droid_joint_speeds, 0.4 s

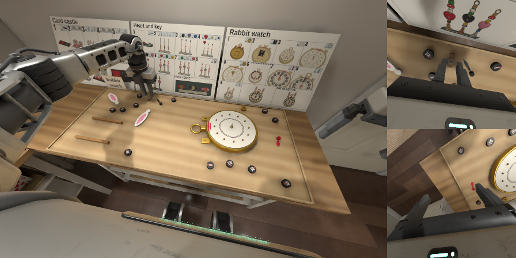R joints 56 77 -40 125 -86 108 -118, 330 -330 180, 0 0 -100, 28 96 0, 110. L joints 79 36 -83 52 -97 85 15, 579 318 42, 0 0 -100, -2 -100 0, 24. Torso joints 354. Base. Head 10 53. Camera 113 13 438, 59 10 -80, 17 -98 0

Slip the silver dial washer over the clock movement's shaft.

[0.00, 0.00, 0.00, 0.00, 0.00, 0.00, 0.00, 0.00, -0.06, -0.02, -0.01, -0.03, -0.01, -0.07, -0.01, 0.78, 0.000, 0.000, 0.000, 0.000, 0.00, 0.00]
